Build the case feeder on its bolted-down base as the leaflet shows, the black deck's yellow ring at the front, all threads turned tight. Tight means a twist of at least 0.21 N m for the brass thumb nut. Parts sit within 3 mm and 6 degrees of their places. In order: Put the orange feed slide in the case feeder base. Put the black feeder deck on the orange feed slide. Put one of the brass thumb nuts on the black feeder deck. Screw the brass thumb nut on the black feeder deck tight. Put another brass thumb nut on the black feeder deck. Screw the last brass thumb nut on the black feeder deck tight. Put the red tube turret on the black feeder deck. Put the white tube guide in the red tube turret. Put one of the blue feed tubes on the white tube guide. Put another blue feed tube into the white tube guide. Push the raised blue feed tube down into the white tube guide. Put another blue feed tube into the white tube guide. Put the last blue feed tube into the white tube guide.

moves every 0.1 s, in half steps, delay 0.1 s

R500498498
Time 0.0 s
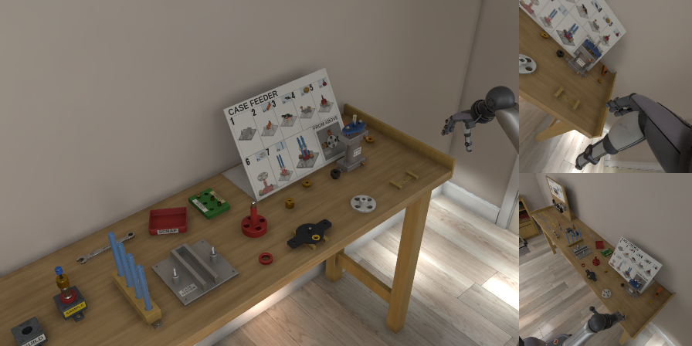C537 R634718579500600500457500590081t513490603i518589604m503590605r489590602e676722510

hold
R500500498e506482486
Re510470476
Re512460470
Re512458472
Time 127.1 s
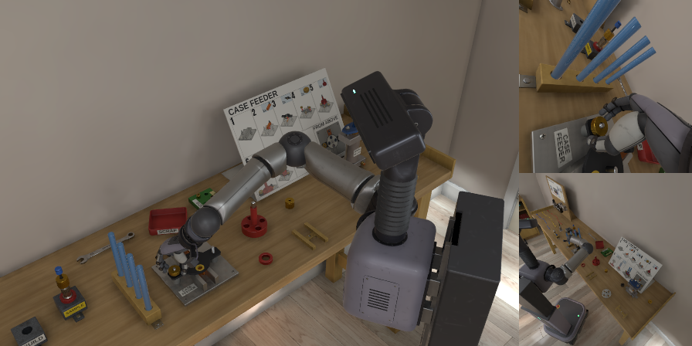C537 R437755493499600500405499531037t512514604i520564605m505564605r492534555e516692534

R502446498
R502426496e510470500
R502412496e510466498
R500410498e512466498
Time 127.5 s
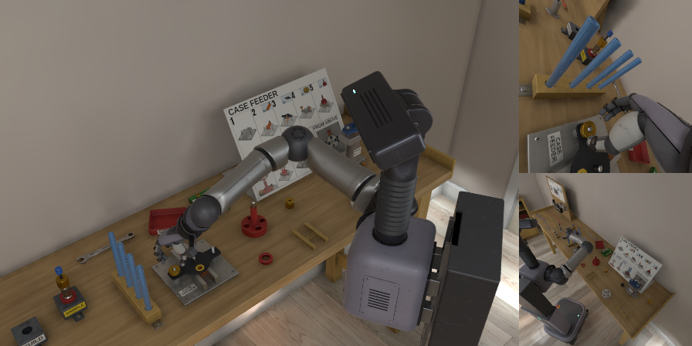C537 R437745493499600500405499531037t512514604i520564605m505564605r492534555e517688534

R500420498502500498500e510470496
R500436498
R502454498
R502470498
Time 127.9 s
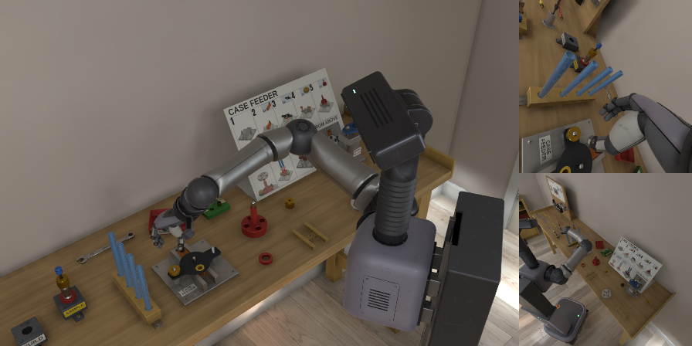C537 R437732493500600500405500531037t512514604i520564605m505564605r492534555e518683533

hold
R500494498
hold
hold
hold
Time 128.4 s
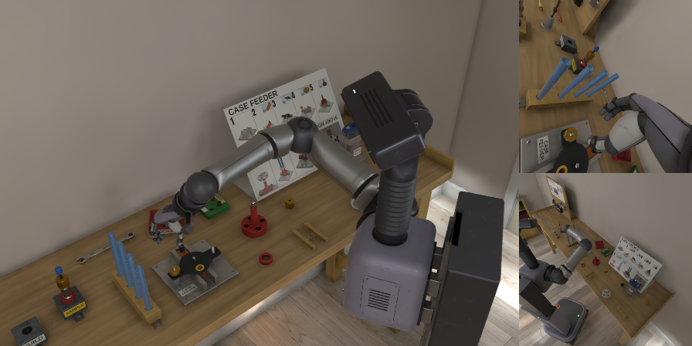C537 R437729493500600500405500531037t512514604i520564605m505564605r492534555e519681533

B499496497
B498488489
B495477478
B492465467
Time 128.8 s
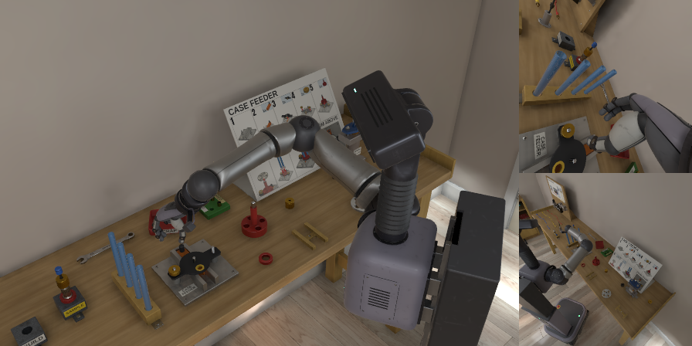C537 R439729498500600501406500533037t512514604i520564605m505564605r492534555e521681535

B490455458
B488448451
B486442445
B485438440
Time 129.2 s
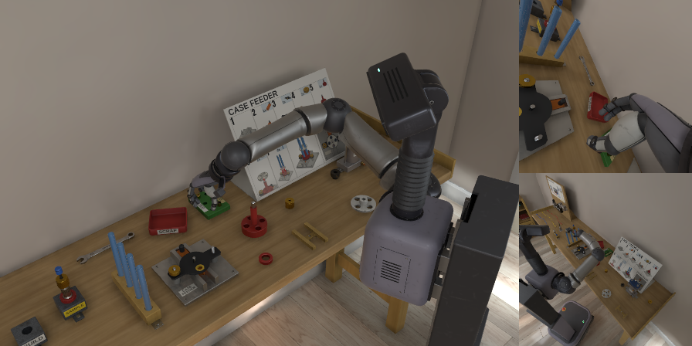C537 R459729532500600500411500545037t512514604i520564605m505564605r492534555e543681555

B484436438
B484435438
B484437440
B485441443
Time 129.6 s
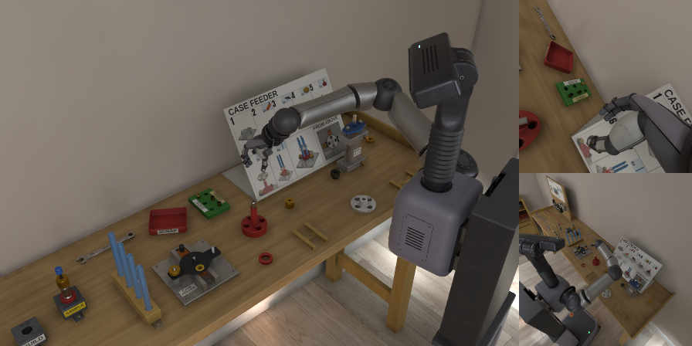C537 R494729573500600500421500561037t512514604i520564605m505564605r492534555e580681581

B487446448
B490453456
B492463465
B494473474
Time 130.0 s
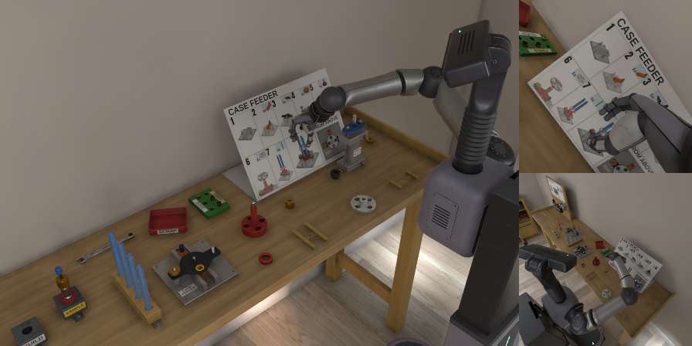C537 R527729602500600500430500572037t512514604i520564605m505564605r492534555e615681597

B496484484
hold
hold
hold
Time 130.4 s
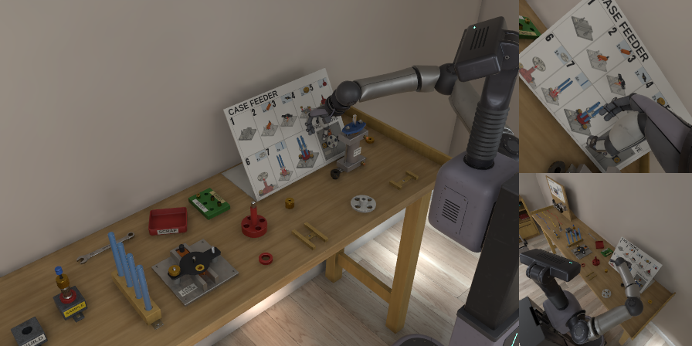C537 R537729608500600500433500574037t512514604i520564605m505564605r492534555e627681601

hold
hold
hold
hold
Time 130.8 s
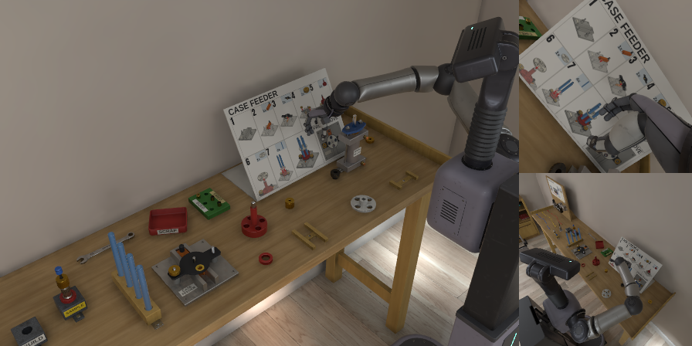C537 R536729608500600500433500574037t512514604i520564605m505564605r492534555e627681601

R512490510t500499500i500501500m500501500
R530478524
R554462544500502500500
R571450557e572492511
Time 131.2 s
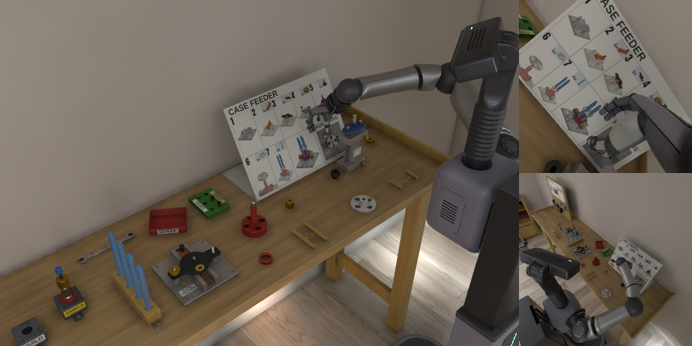C537 R539727610500600500433500574038t512514604i520565605m505565605r492534555e629681602

R583442565500502500500e580496511
R587442571500502500500e582500509
R591450573e582502505
R591466575500502500500e580510503
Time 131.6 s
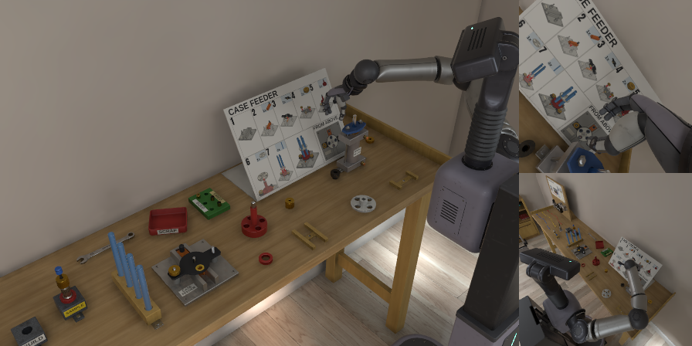C537 R553718622500600500434500575039t512514604i520565605m505565605r492534555e643680604

R591498573500504500500e578520503
R585534571e572534505
R577566563e566544505
R569586557500502498500
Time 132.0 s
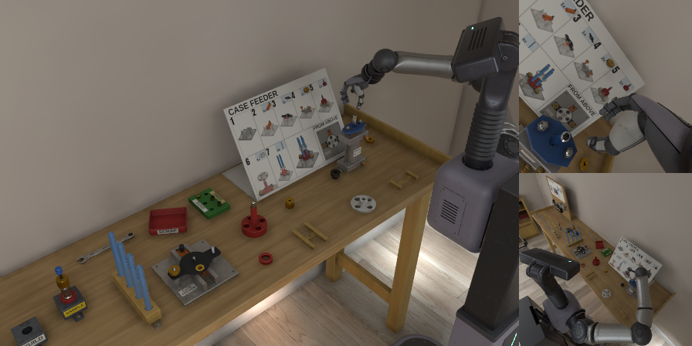C537 R569719636500600500435500576039t512514604i520565605m505565605r492534555e657683605

R562596551
R558598547
R558600545500502500500
R556596546
